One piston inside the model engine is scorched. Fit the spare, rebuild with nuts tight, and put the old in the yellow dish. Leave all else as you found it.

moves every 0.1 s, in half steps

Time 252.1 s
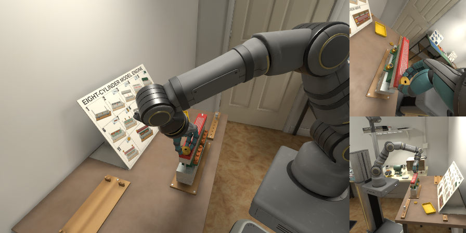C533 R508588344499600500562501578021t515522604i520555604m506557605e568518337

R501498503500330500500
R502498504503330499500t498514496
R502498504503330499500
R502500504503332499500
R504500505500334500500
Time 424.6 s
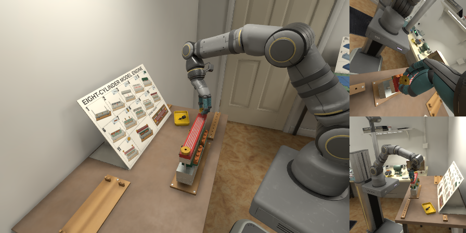C533 R528586395500600500527500404021t513524604i520558605m505558604e571523365

R500504500500454500500
R500504500
R500504500e489506496
R502504501
R500504500
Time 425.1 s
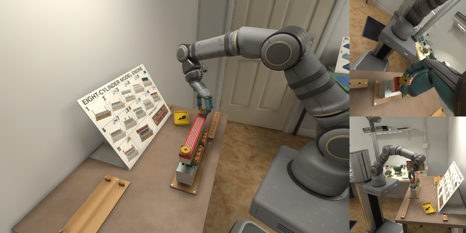C533 R528587395500600500546500411021t513524604i520558605m505558604e568525364

R500504500
R502504501
R502504501
hold
hold
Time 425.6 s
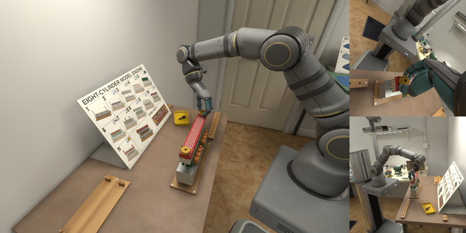C533 R527588395500600500546500411021t513523604i520557605m505557604e568525364

hold
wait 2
R502500501500548500500
R502500501500598500500
R502498501500642500500
R501498503499660502500
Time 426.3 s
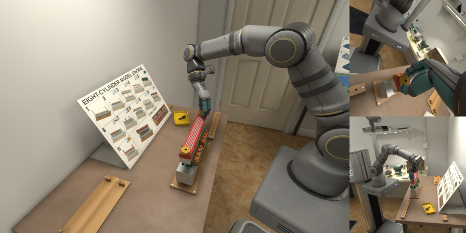C533 R528588395500600501511501401021t512523604i520557605m505557604e572522364

R499498502497666501500
R499498502497668501500
R499498502497668501500
R501498503499670502500
R502500501499670502500
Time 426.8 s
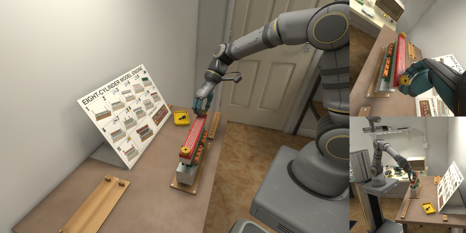C533 R528588395501600500416501446021t513523604i520557605m505557604e589510353

R502500501500666500500t500514496i499494499
R501500503499644502500
R501500503501618503500
R500498504502598504500
R498498503502588501500
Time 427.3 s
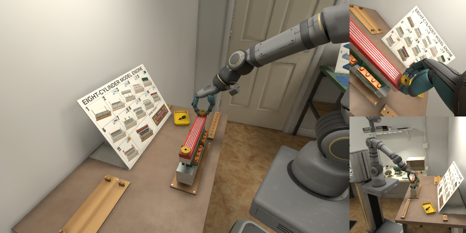C533 R528588394501600499406501535021t512524604i520558605m505557604e604506341

R498498503502584501500
R498498503502584501500
R498500503501584503500
R500500504502586501500
R500500504502602501500
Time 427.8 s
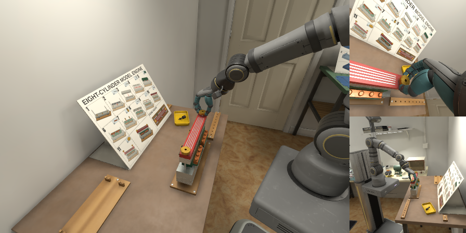C533 R528588394501600499439502579021t512524604i520558605m505558604e604506337

R499498506502624501500
R499498506504644500500
R499498506504658500500
R499498506504666500500
R501498505503670499500
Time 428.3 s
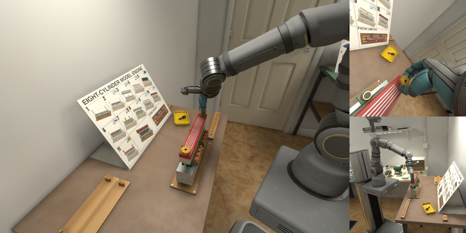C533 R527588394499600499524501597021t511523604i520556605m505557604e592508346

R502500504501670498500
R503500502499670497500t504515496
R503500502499670497500
R502500501498668496500t504514497m500495499
R502500501498634496500t501506499i500498500m500498500
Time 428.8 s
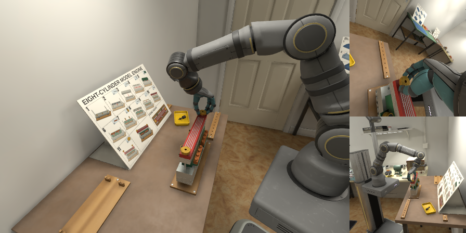C533 R527588395498600501598501520021t511522604i520556605m505557604e573519359

R502500501498588496500t499500500i500501500m500501500
Rt499499500
Rt500498500i500502500m500502500
Rt501498500i500502500m500502500
Rt501497500i500504500m500503500
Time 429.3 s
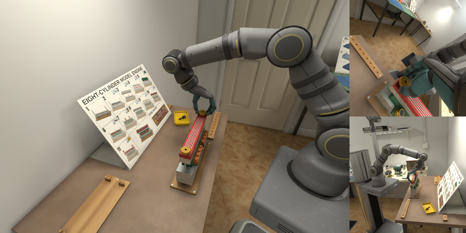C533 R528588395500600500598500482026t510520604i520558605m505559605e569524363

Rm500502500
Rt501497500
Rt502498500i500501500m500501500
Ri500501500m500501500
R499500502500486500500
R499500502500440500500i500501500m500501500
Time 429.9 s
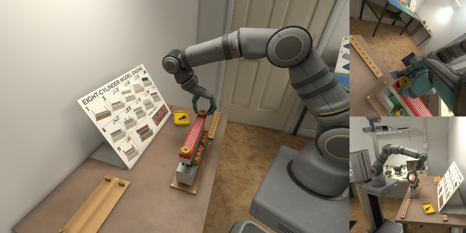C533 R528588395500600500599500483033t512516604i520562605m505562605e569524363

R500500500500392500500
R502498501500356500500
R502496501500340500500
R502496501500334500500
R502496501501332498500
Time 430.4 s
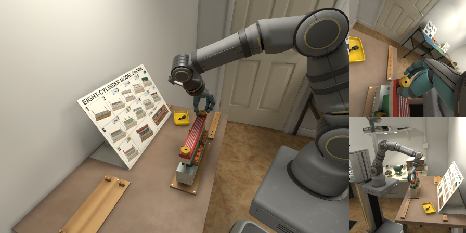C533 R527589395499600499578501563034t512516604i520562605m505563605e579514354

R501498498503330499500
R501498498503332499500
R503500499502338501500
R503500499500348500500
R502498501500368500500
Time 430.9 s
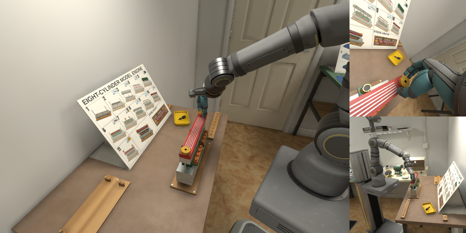C533 R527589395501600499490501599034t512516604i520562605m505563605e599506340

R501496503501388503500
R500496504502406504500
R500496504502414504500
R499496506501418503500
R500496507501418503500
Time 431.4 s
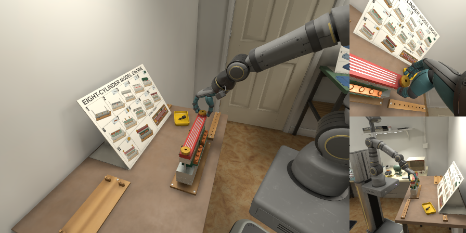C533 R528589394501600499427501568034t512516604i520562605m505563605e605506338

R499498506501418503500
R498498503501416503500
R496496502501400503500
R496496502501376503500
R496496502501354503500
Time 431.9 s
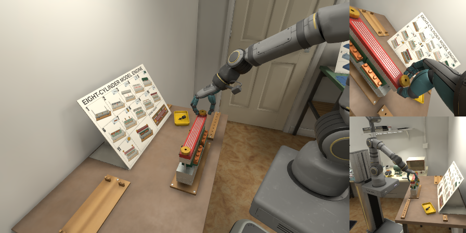C533 R528589395502600500400502509034t512516604i520562605m505563605e601507344

R496496502500340504500
R498498503498334503500
R499498502498330503500
R502500501497330501500
R502502501497330501500
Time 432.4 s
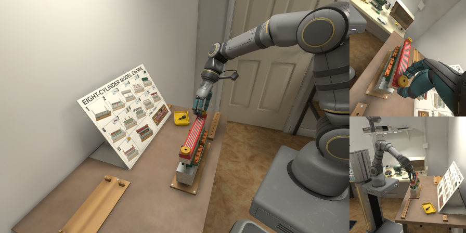C533 R527588395500600501445501416034t512516604i520562605m505563605e581514358

R503502502498332499500t500505500i500496500m500496500
R503502502499332497500
R502500501499362497500i500496500m500496500
R500498500499410497500t500504500i500496500m500496500
Ri500496500m500496500
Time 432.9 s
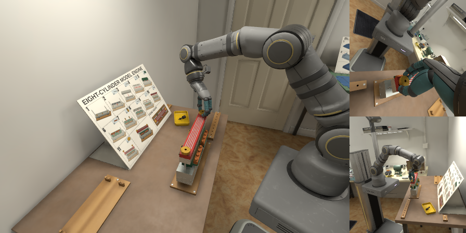C533 R527588395499600500540500408024t512521604i520558605m505558605e569525365

Rt500499500i500499500m500501500
Rt501506498i500497499m500498499
Rt501512497i499495499m500495498
Rt501516496i499493498m500493498
R502500501500532500500t501514496i499493498
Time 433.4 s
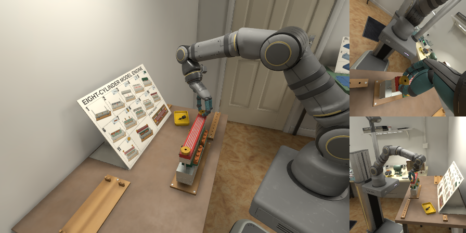C533 R527588395500600500546500411021t513523604i520557605m505557605e568525365

R502500501500580500500t501515496i499491498m500492498e524478495
R502498501500624500500
R502498501500652500500i499492498
R501498503499664502500
R501498503499668502500
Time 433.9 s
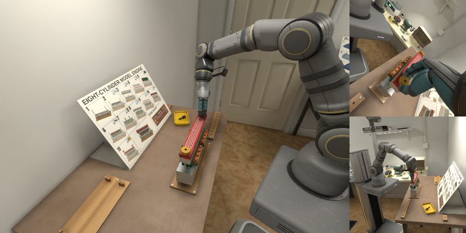C533 R528588395500600501465501406021t512523604i520556605m505556605e576518362

R501498503499668502500
R501498503497668501500
R501498503499668502500
R501500503499668502500
R501500503499654502500
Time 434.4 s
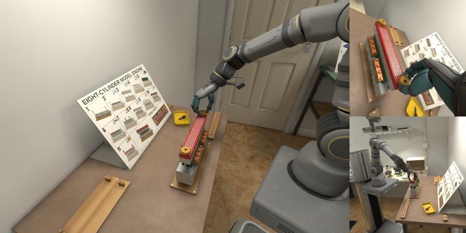C533 R528588395502600500401502490021t513523604i520556605m505556605e595507347

R501500503501630503500
R501498503501606503500
R501498503502592501500
R499498502502586501500
R498498503502584501500
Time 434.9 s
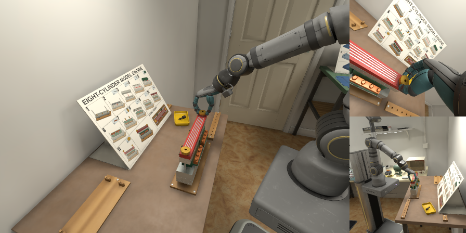C533 R528588394501600499418501557021t513524604i520557605m505557605e605506339

R498500503502582501500
R498500503502582501500
R500500504502594501500
R500498504503614499500
R499498506503636499500
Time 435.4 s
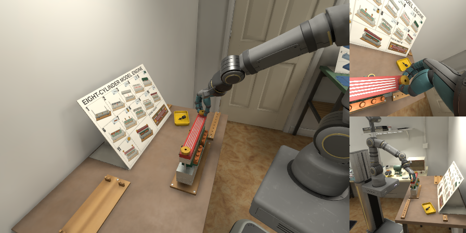C533 R528588394500600498465502594021t512524604i520557605m505557605e602506338

R499498506503654499500
R499498506504664500500
R501498505504668498500
R501498505502668497500
R502500504500670496500
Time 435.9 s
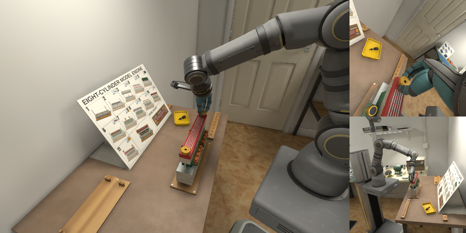C533 R527588395498600500566502575021t511522604i520555605m505556605e585511350

R502500504500670496500
R502500501499670495500
R502498501498650496500t503510497i499496499m500496498
R502498501498606496500t501502500i500499500m500499500
R502498501499560497500t500499500i500501500m500501500
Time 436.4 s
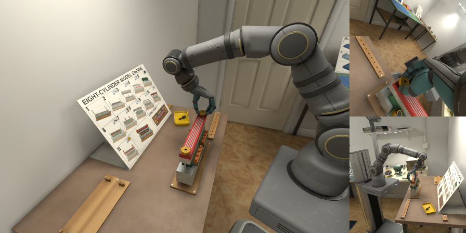C533 R528588395500600500599500489023t511521605i520556605m505557605e570522361

Rt500498500i500501500m500501500
Rt500498500i500502500m500502500
R501500503t500498500i500503500m500502500
Rt501496500i500505500m500504500
Rm500504500
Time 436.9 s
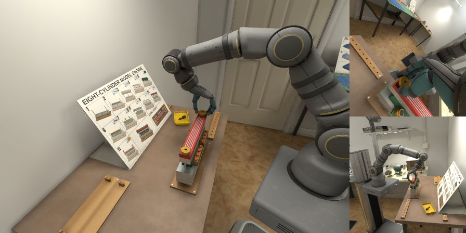C533 R528588395500600500598500482031t511517605i520561605m505561606e569523363

Rt502498500
R500500500499482502500
R500500500499436502500
R500500500500388500500
R500498500500354500500
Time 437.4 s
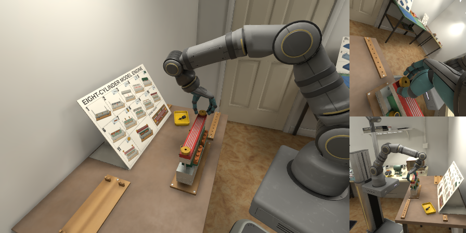C533 R528589395499600500599501516034t513516605i520562605m505563606e571521360

R500498500501338498500
R502498501501332498500
R502498501501330498500
R503498499501330498500
R501498498500334500500
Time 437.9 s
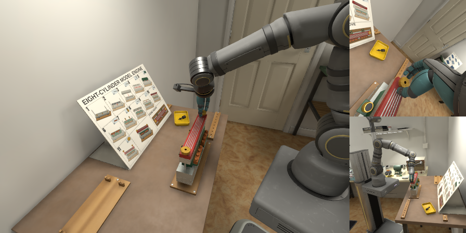C533 R527588395500600499541501591034t513516605i520562605m505563606e587509348

R501498498502340501500
R501500498502348501500
R503498499502368501500
R502496501501390503500
R500496504501406503500
